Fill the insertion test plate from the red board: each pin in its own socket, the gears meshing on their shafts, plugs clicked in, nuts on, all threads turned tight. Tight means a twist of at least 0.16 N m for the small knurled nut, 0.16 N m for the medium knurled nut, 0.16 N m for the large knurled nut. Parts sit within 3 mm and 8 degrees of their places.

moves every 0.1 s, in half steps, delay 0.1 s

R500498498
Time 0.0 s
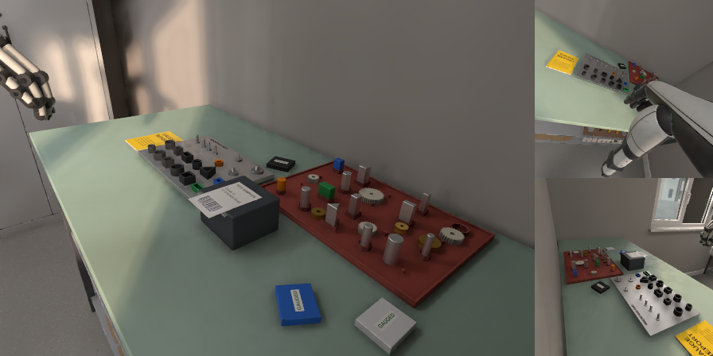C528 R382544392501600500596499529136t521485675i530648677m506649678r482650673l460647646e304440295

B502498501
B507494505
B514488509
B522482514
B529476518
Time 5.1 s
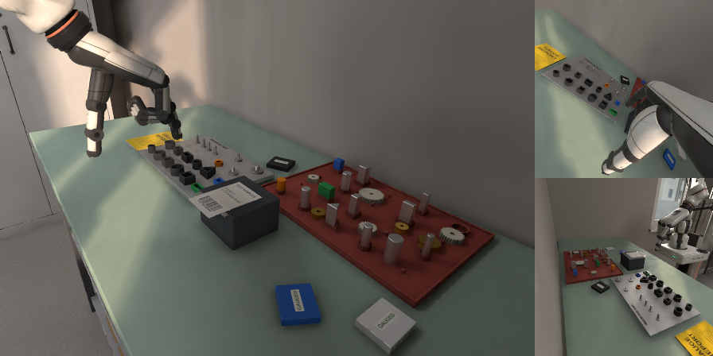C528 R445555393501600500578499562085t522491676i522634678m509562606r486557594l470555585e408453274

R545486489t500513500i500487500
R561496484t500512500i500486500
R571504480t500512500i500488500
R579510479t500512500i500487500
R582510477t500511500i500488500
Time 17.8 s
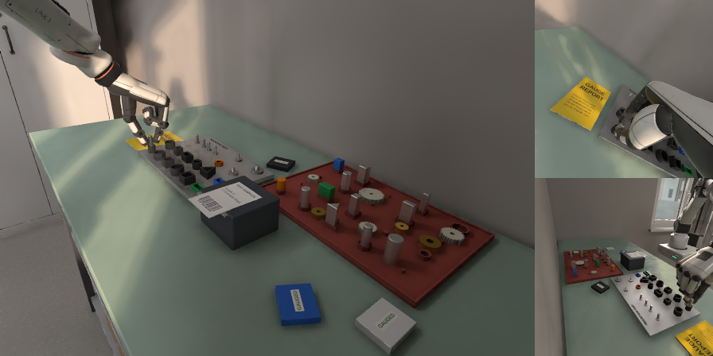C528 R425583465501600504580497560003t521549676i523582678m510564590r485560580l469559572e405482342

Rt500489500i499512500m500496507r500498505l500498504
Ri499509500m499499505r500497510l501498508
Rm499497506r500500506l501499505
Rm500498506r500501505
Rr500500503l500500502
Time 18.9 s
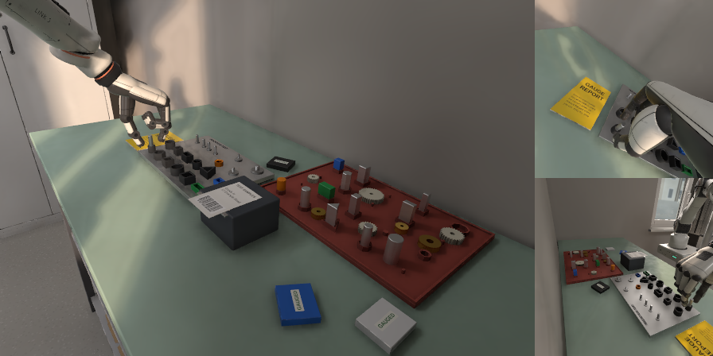C528 R425583464501600504580497560020t521537676i522596678m509560604r486557594l470556584e405481342

R533470482
R554480471m500501501
R572488460
R583492455
R589494453
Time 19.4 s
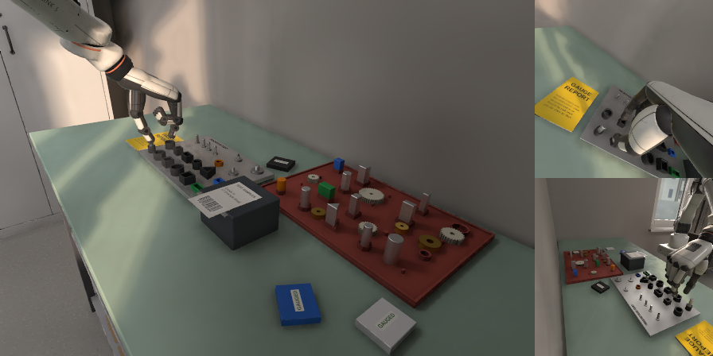C528 R438578458501600504580497560020t521537676i522596678m509562605r486557594l469555584e411475335

R595494450
R597494450498500500500
R595494450
R593494449
R595492450
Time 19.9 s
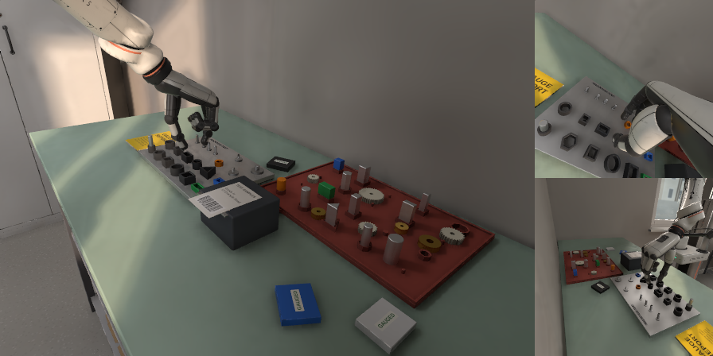C528 R463577445500600503580498561020t521537676i522596678m509562605r486557594l469555584e420469327

R595492450
R593494449
R593494449
R595494450498500500500
R593494449
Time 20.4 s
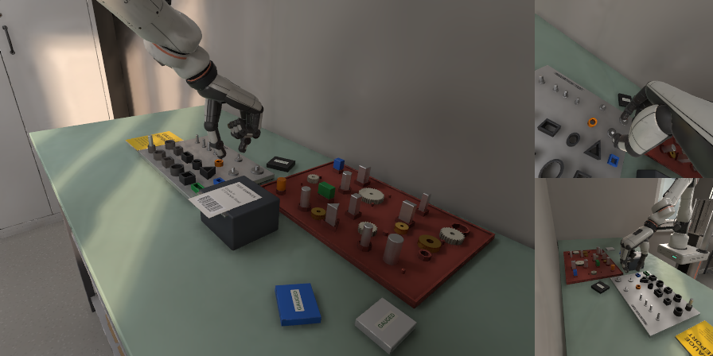C528 R487576432501600503580498561020t521537676i522596678m509562605r486557594l469555584e427467321

R595494450
R595494450
R595494450
R595494450
R595494450
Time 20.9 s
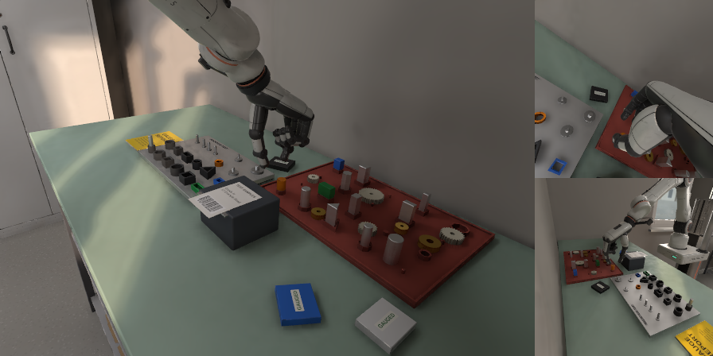C528 R515575418500600502579499561020t521537676i522596678m509562605r486557594l469555584e438468317

R593494449
R597492450
R595494450498502500500
R595494448
R593496449500500498500
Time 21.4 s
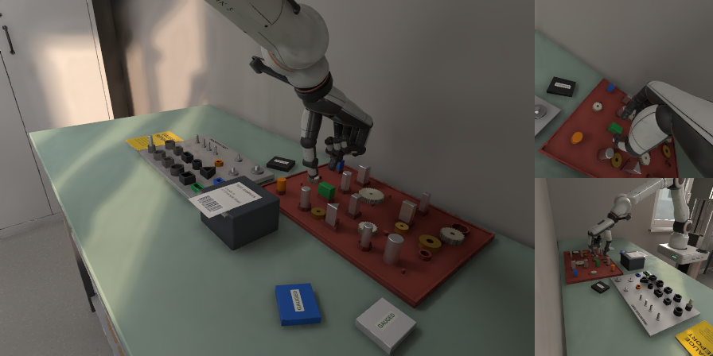C528 R538574406500600501580500561020t521537676i522596678m509562605r486557594l469555584e447471315

R595494450
R591494451500500498500
R589496451
R579498457
R570498460
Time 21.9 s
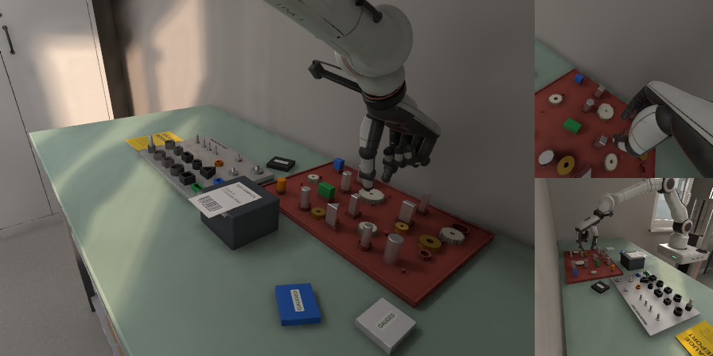C528 R566573391499600500579500561020t521537676i522596678m509562605r486557594l469555584e462480312

R554502469
R535510480
R517510491
R506504496
R500498498
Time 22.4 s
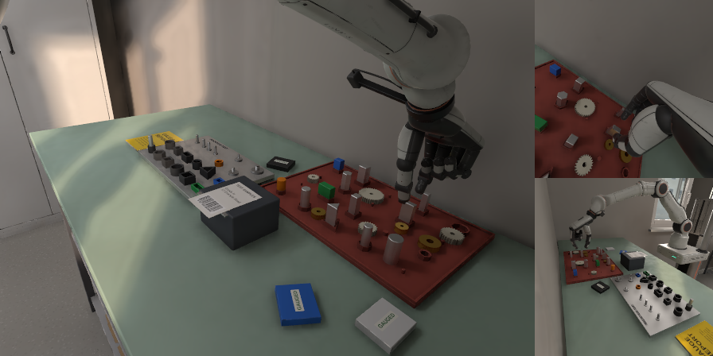C528 R576575386499600501579500561020t521537676i522596678m509562605r486557594l469555584e467485311

R498498498
Ri499500500
R498506498t500504500i500496500
R498518498498500500500i500496500
R498526498i500496500
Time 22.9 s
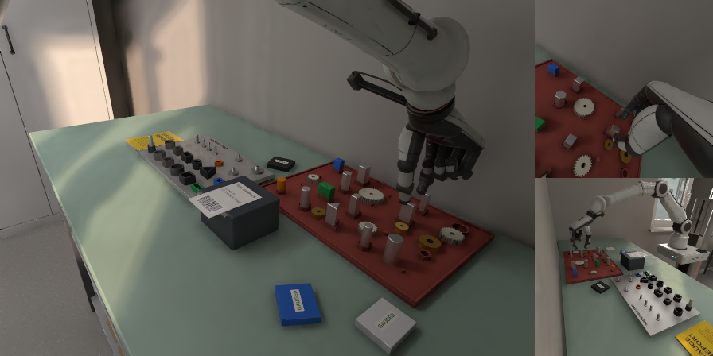C528 R577576386500600501579499561019t521538676i522596678m509562605r486557594l469555584e467485311

R498524500500500500500t500503500i500496500
R498522500i500496500
R498522498t500503500i500495500
R498514498t500503500i500495500
Rt500503500i500495500
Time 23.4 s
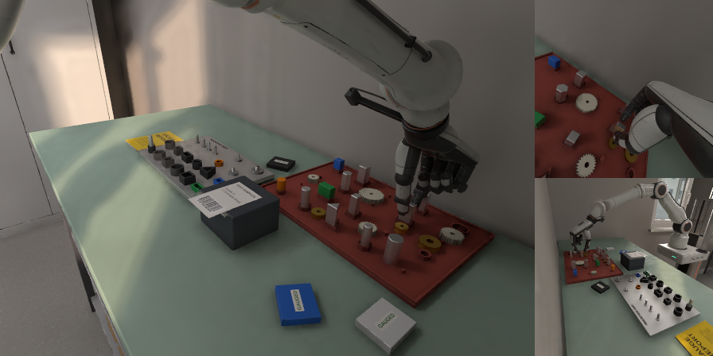C528 R577584386500600500579500561010t522544676i522588678m509562605r486557594l469555584e469487313

Rt499503500i500495500
Rt499503500i500495500
Rt500503500i501495500
Rt500503500i500495500
Rt500503500i500495500
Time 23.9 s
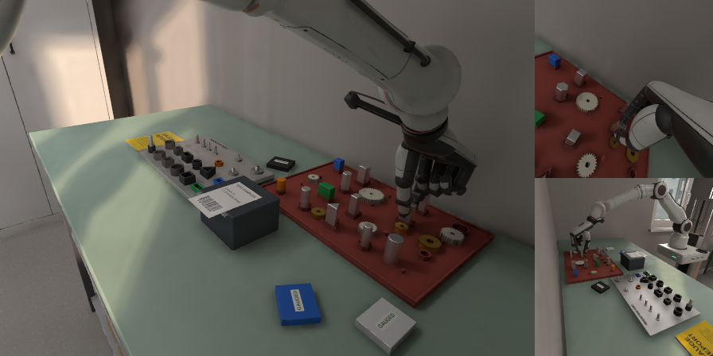C528 R577584386500600500579500561002t521548676i523581678m509562606r486557594l469555584e469487312

Rt500501500i500498499
Rt501506498i501493497m500500497r500500498l501501498
Rt501512496i502488495m500499495r500500496l501501496
Rt502514496i503486495r500500496
R500486498t501514496m500500495r500500496l501501496
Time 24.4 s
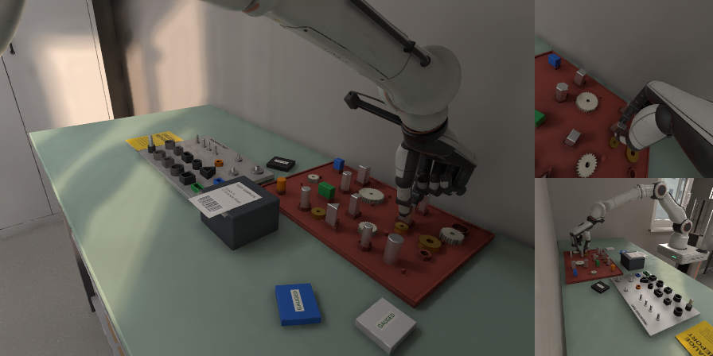C528 R577584386500600500579500561000t521550676i523578678m509561602r486557591l470556581e469487312

R498466500i502486495m500500495r500500496l501501497
R490446503m500500496r500501496l501501497
R475436511t502513496m500500496r500501496l500501497
R455444523m500500496r500501496l500501497
R432460536m500500496r500501496l500501497
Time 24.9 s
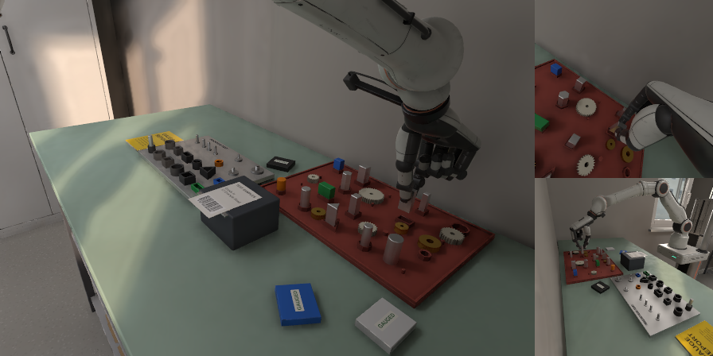C528 R574574387500600500580500561000t521550676i523578678m509562596r486558585l470558577e466483312

R415478543m500501496r500501497l500501497
R405490546r499501497
R403496548m500501497r499502498
R401500550500498502500
R403498550
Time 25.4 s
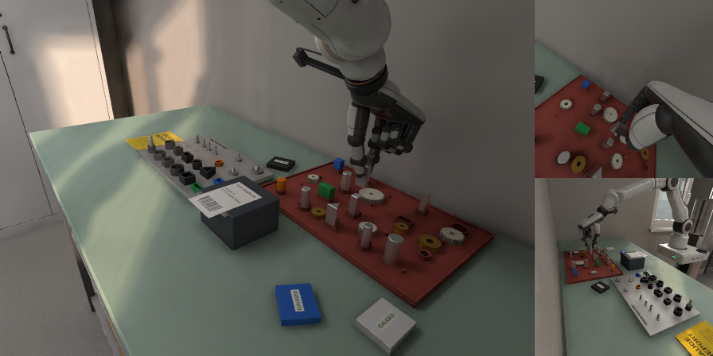C528 R550569400501600500580499561000t521550676i523578678m509563590r486560580l469559572e450472313

R405498548
R403498548
R401500548
R403498548
R405498548
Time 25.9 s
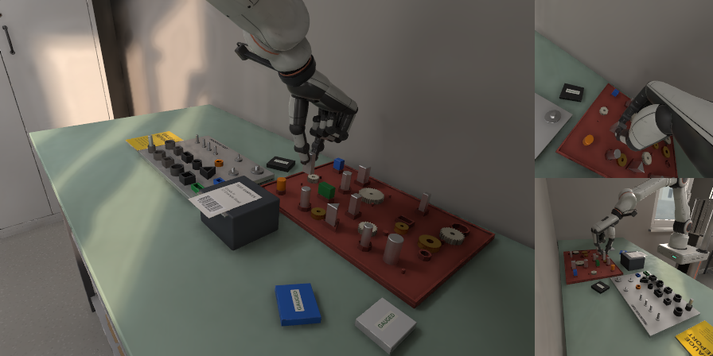C528 R524569414500600501579499561000t521550676i523578678m509563589r486560580l469559572e438468315

R403498548500498502500
R401498548
R405498546
R403498548
R403498548
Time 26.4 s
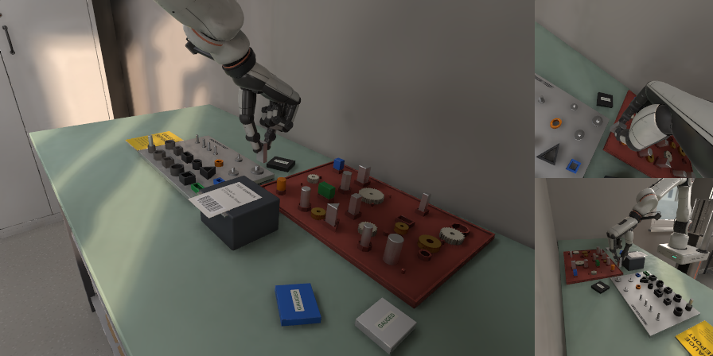C528 R498569428500600501579500561000t521550676i523578678m509563589r486560580l469559572e429467319

R405498546
R403500546
R403500546
R407500547
R411498543500498502500
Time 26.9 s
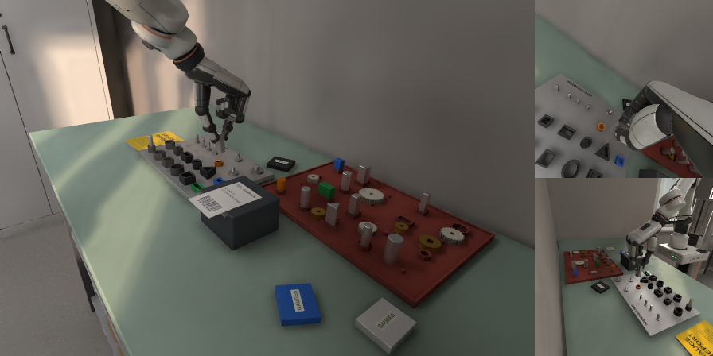C528 R472569442500600501579500561000t521550676i523578678m509563589r486560580l469559572e421469325

R420504539
R434512532
R451520523
R471524512
R488518503
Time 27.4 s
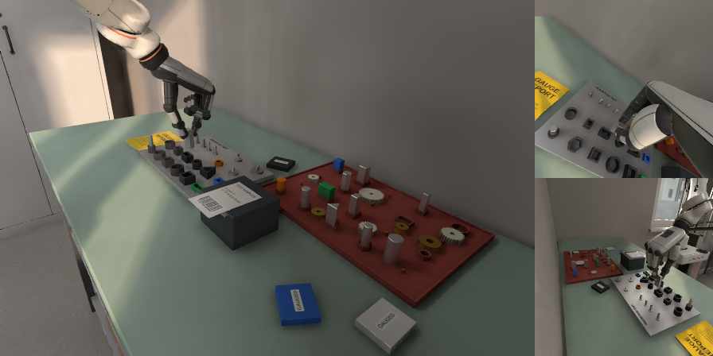C528 R454573451500600500579500562000t521550676i523578678m509563589r486560580l469559572e416472332

R496508500
hold
hold
R500496496
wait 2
R500496494
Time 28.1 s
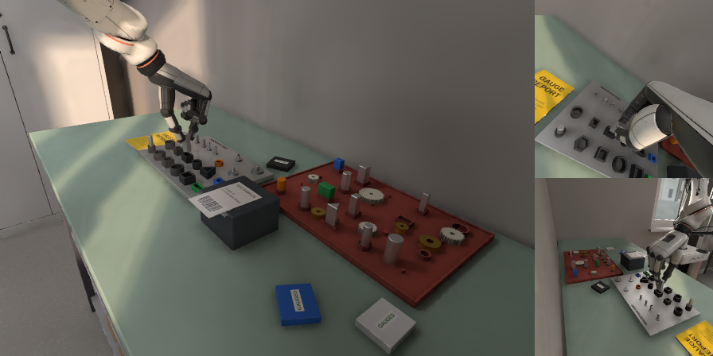C528 R453575452499600500578500562000t521550676i523578678m509563589r486560580l469559572e416473332

hold
hold
hold
R500502498500504500500t503514496i502487496m500501500r500502499
R498506498500510502500
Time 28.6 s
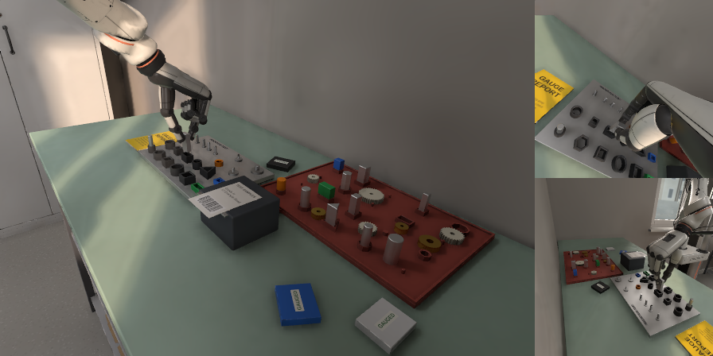C528 R453575451499600500579501561000t521550676i523578678m509564589r486560580l469559572e416473332

R498510498
R500510498
R500514498
R500518496
R498520496
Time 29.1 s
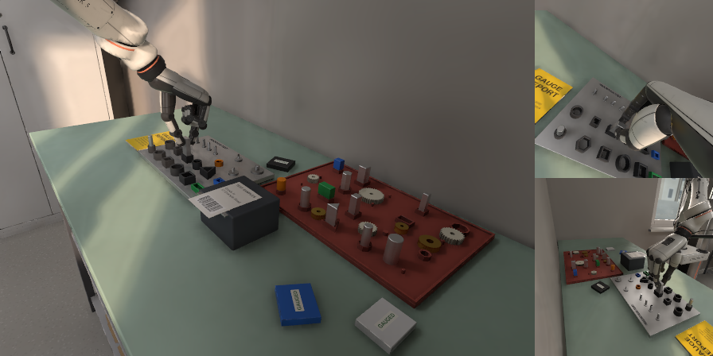C528 R453578452498600500581501559000t521551676i523579678m509564589r486561579l469559572e416474334

R500514498
R500508498500500500500
R500504496
hold
hold
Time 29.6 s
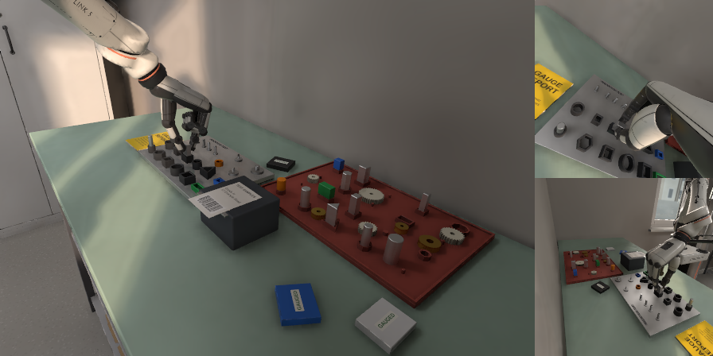C528 R453582452498600500581501559000t521551676i523579678m509564589r486561579l469559572e417475335

R498498498
hold
R498500498
R498500498
hold
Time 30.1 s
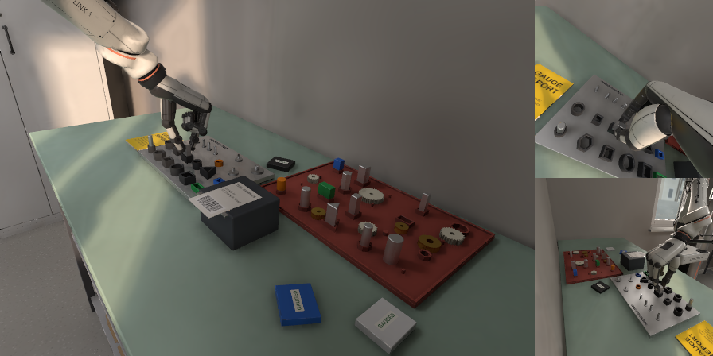C528 R453582452498600500581501559000t521551676i523579678m509564589r486561579l469559572e417475335

R498500498
hold
hold
Rt501506498i501493497
Rt501500500i500499500
Rt500499500i500501500
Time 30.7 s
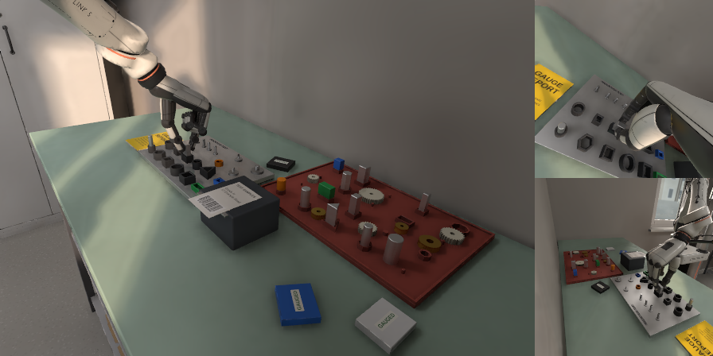C528 R453582452498600500581501559001t521550676i523579678m509564589r486561579l469559572e416475335

Rt500499500i500502500
Rt500498500i500502500
Rt500498500i499503500
Rt500492500i498511500m500497504r500497504l501498504
Rt500487500i498515499m500499505r500498504l500498504
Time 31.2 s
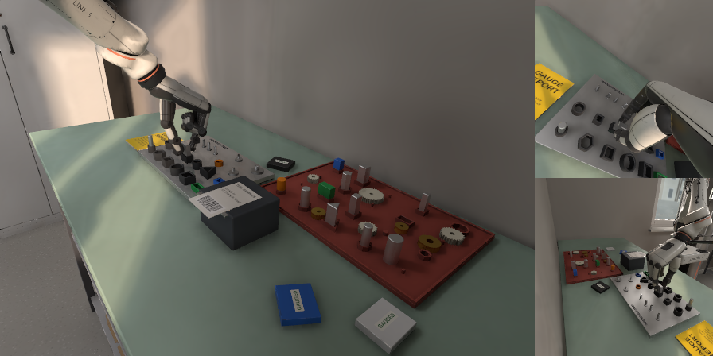C528 R452582452498600500581501559005t521547676i522582678m509564590r486561580l469559572e416475335

Rt500487500i499514499m500499510r500497509l501497505
Rt501494500i500508500m500501507r500499506l501498507
Rm500500504
Rm500500503r500500503l500501504
Rr500500503l500500502
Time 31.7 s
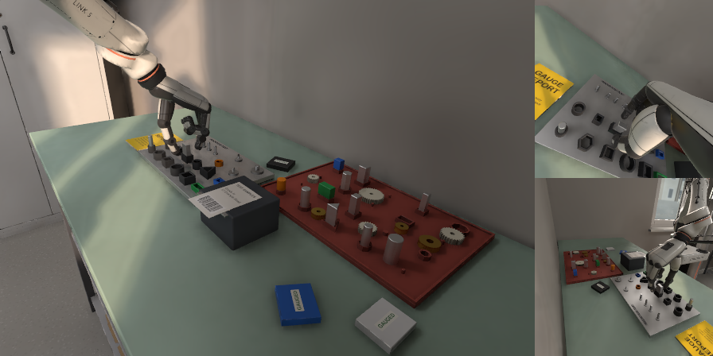C528 R452582452498600500581501559025t522534676i521599678m509562600r486558589l470555582e416475335

Rm499500503r500500503l500500502
Rm499500503r500500503
Rm500500503r500499502l501500501
R502488496
R506470496m500500502
R520456493
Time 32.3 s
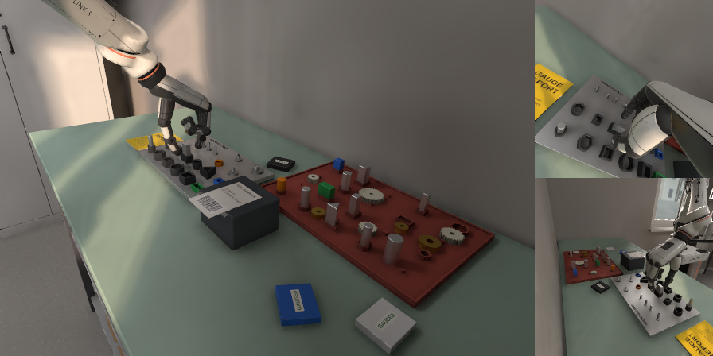C528 R453580452498600500581501558025t522534676i522599678m509562605r486557594l470555585e417474334

R543454489
R569466484
R587480479500500498500
R599490478
R606494476502500498500
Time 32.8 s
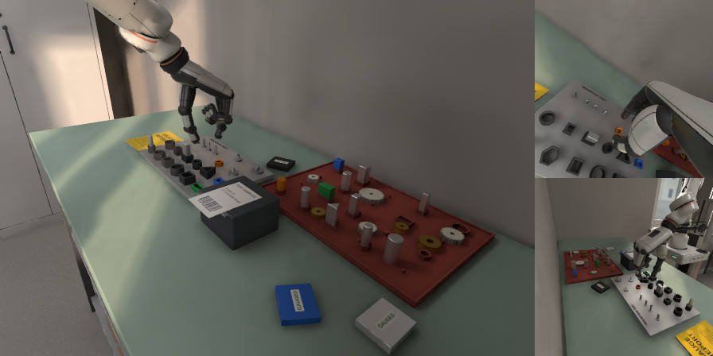C528 R469573448499600500581501559025t522534676i522599678m509562605r486557594l470555585e421473331

R610496474502500498500
R608498474502498496500
R606498474
R606498474502500496500
R608498474
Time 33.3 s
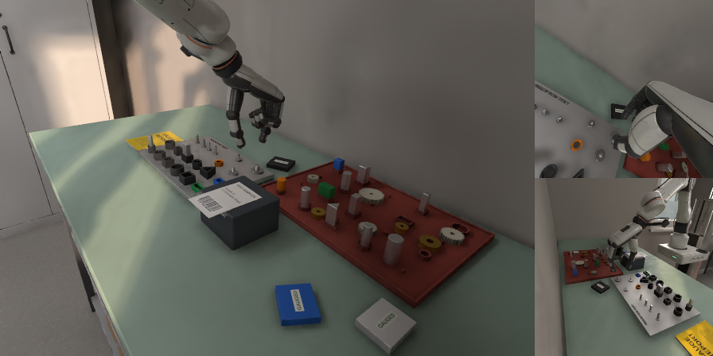C528 R502572441501600501580499560025t522534676i522599678m509562606r486557594l470555585e434475330

R608498476504500496500
R608498474
R608498474
R610498474502500496500
R608498474
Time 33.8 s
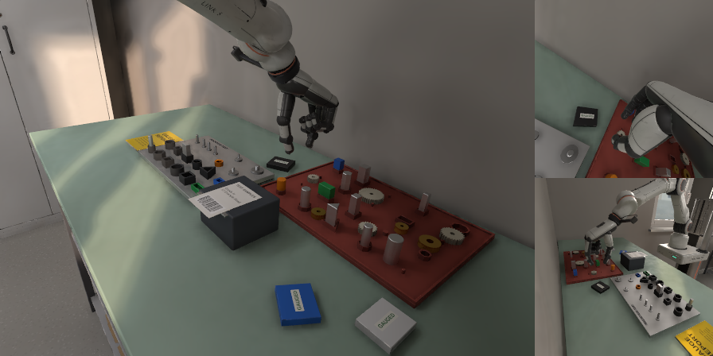C528 R532573435502600502580497560025t522534676i522599678m509562606r486557594l470555585e447482330

R604498476502500496500
R604498476504500496500
R596500478
R587498479502500496500
R569504484502500496500
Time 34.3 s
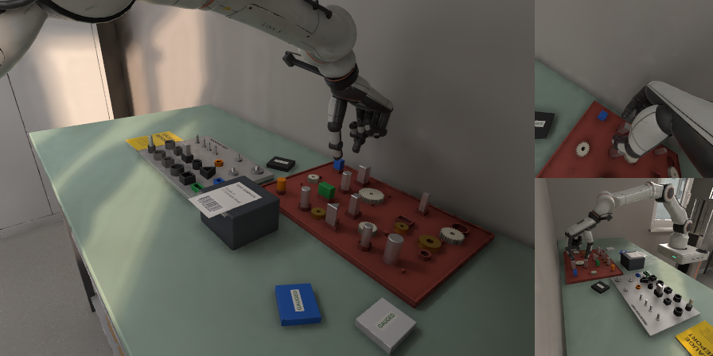C528 R556573429503600503580496560025t522534676i522599678m509562606r486557594l470555585e459491330

R547512489
R527514492
hold
hold
hold
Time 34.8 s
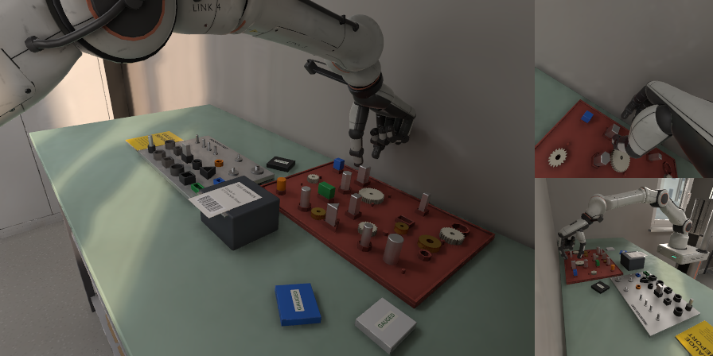C528 R566575427504600504580494560025t522534676i522599678m509562606r486557594l470555585e465499331

hold
hold
hold
R500496500
hold
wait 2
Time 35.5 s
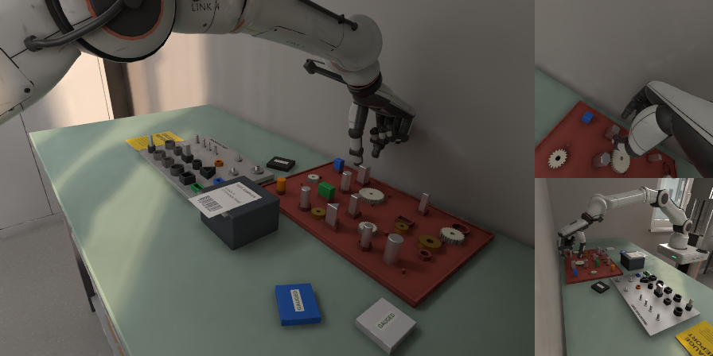C528 R566575428505600504580494560025t522534676i522599678m509562606r486557594l470555585e465499331

R500510498t500504501i500495500
R500522498
R500530496t500504500i500495500
R500526496t500506500i500495500
R500522498i500494500
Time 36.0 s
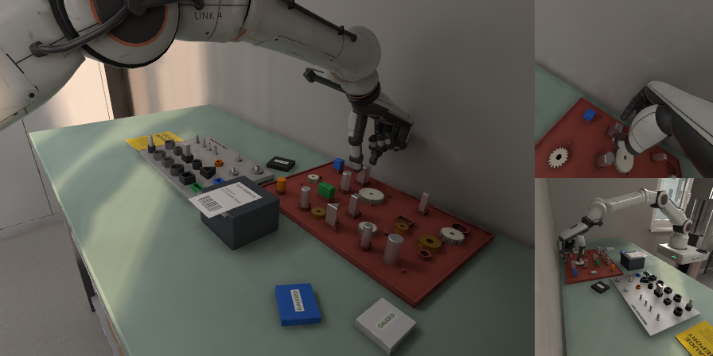C528 R566581428504600504580494560016t522540677i522593678m509562606r486557594l470555585e465501331

R498518498t500505500i500494500
R498510498t499505500i500494500
Rt499505500i500494500
Rt499505500i500494500
Rt500501499i500498499
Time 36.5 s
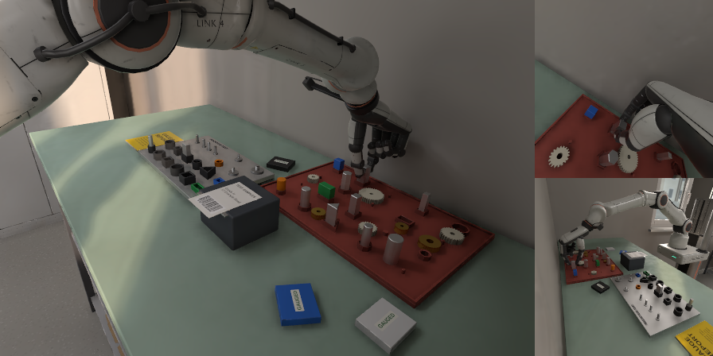C528 R566583428505600504580494560006t521546677i522585679m509562606r486557594l470555585e466501332

Rt501507498i501493498m500500498r500500499l500500499
Rt502513496i502489496m500499495r500500496l500500496
Rt502517495i503485495r500500496l501501496
Rm500500495r500500496l501501496
R498494498m500500495r500500496l501501496
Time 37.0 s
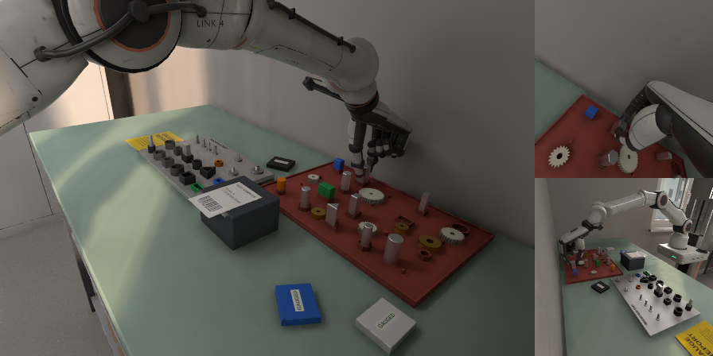C528 R566583428505600504580494560003t521548676i523583678m509561600r486557589l470556580e466501332

R498480498m500500496r500500496
R492466498m500500496r500501496l500501497
R470462496m500500496r500501496l500501497
R442470495m500500496r500501496l500501497
R420480493m500500496r499501497l500501497
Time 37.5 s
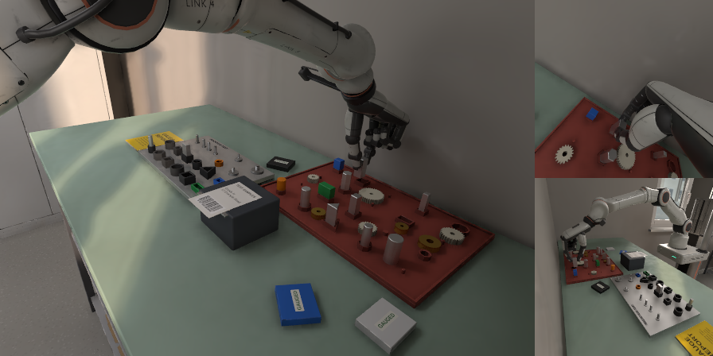C528 R559577428505600504580494560003t521548676i523583678m509562593r486558583l470558575e461493330

R408488491498498502500
R398494492m500501497r499502498l500501498
R398494492
R396494490m500502498r500502499
R396494490
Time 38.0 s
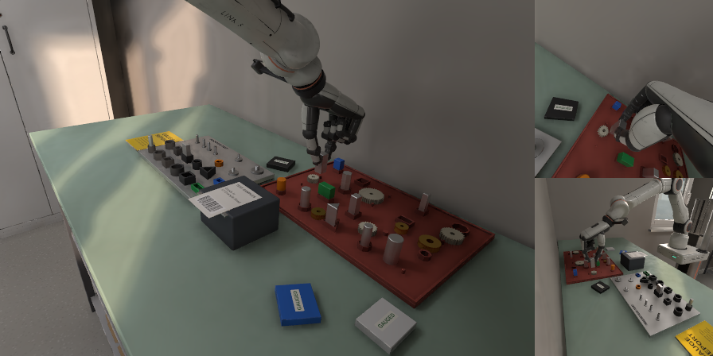C528 R536575426505600504579494561004t521548676i523583678m509563589r486560580l469559572e449479325

R396494492
R394494492498498504500
R394494492
R396494492
R396494492496500504500
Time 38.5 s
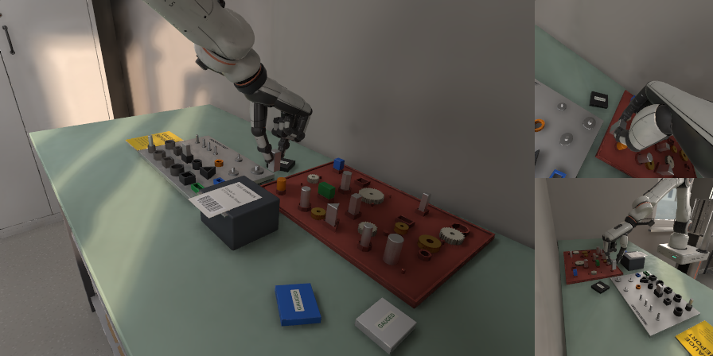C528 R505574424504600504579494562005t521548676i523583678m509564589r486560580l469559572e432467317

R396494492
R394494492
R396494490
R400496490
R404496492498498504500
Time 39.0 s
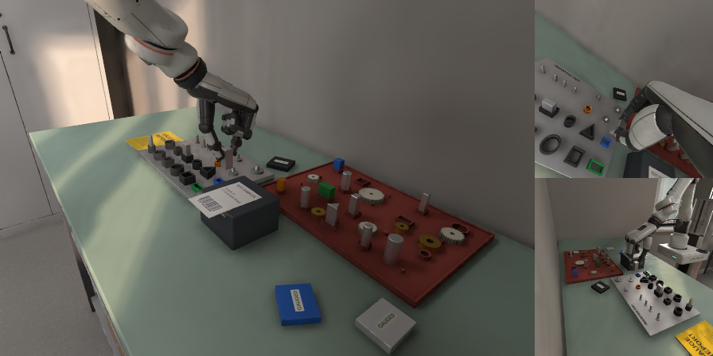C528 R476573422504600503579495562005t521548676i523583678m509564589r486560580l469559572e421461311

R416496493
R426498494t503516495i501486495
R444506495
R466514496
R484510497
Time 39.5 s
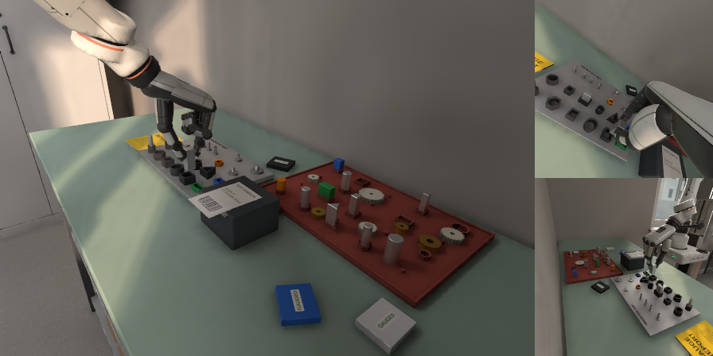C528 R460574421503600503578496562004t522548676i522584678m509564589r486560580l469559572e416459308

hold
hold
hold
hold
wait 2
R500500498
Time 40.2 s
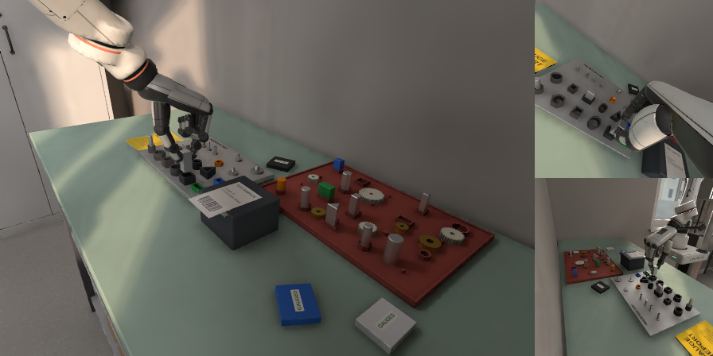C528 R459575421502600502578497562004t522548676i522584678m509564589r486560580l469559572e415459309

hold
R500498496
hold
hold
R498502496502500496500
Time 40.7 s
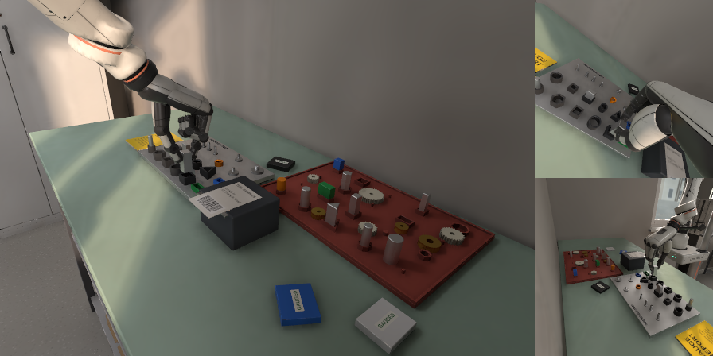C528 R459575421502600502578497562004t522548676i522584678m509564589r486560580l469559572e415459309

R496508496504500494500
R496510496
R500510496500500498500
R500514496t501515496i502485495
R500520498
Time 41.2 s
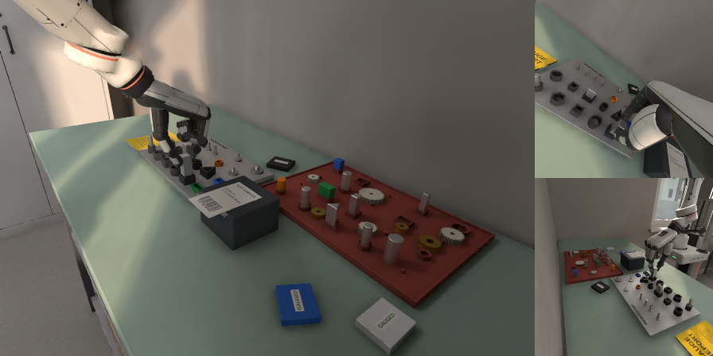C528 R458578421505600504578494562004t522548676i522584678m509564589r486560580l469559572e415460309

R500518498
R500514496
R500508496
R500506496
hold
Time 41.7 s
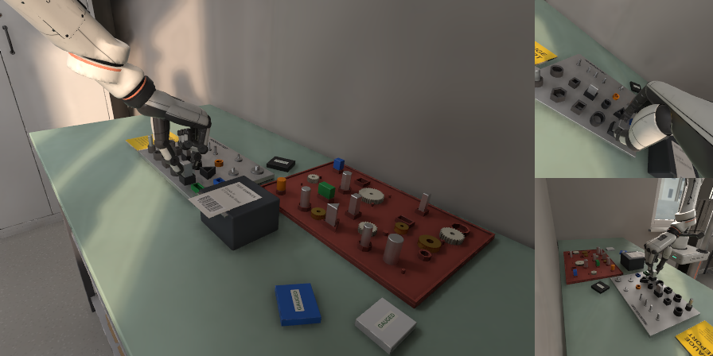C528 R458582421505600504578494562005t522548677i522584678m509564589r486560580l469559572e416461312

R500500498
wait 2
Rt501511497i502489497
Rt500504499i500496499
Rt500499500i500501500
Rt500499500i500501500
Rt500498500i500502500
Rt500498500i500502500
Rt500495500i499505500m500499502r500499502l500499502
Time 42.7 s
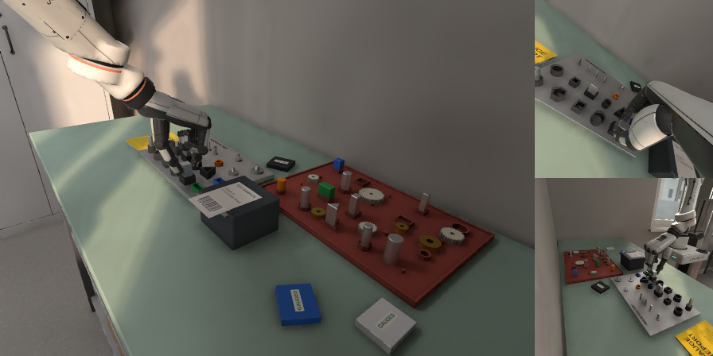C528 R458583421505600504578494562008t522546677i522586678m509564589r486560580l469559572e416461312

Rt500491500i499510500m500500503r500498506
Rm500498510r500499505l500499506
Rm500499506r500498509l501499504
Rm499499509l501498507
Rm499500508r500499506l501498506
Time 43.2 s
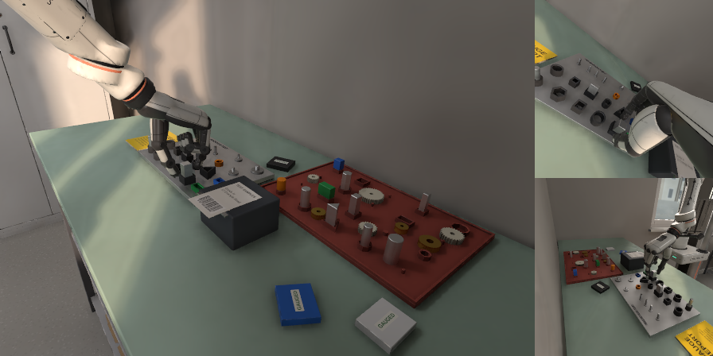C528 R458583421505600504578494562022t521537677i521597678m509562597r486557589l469557578e416461312

Rl501499505
Rr500500502
Rm500500502
Rl500500501
R500494498
R500480496
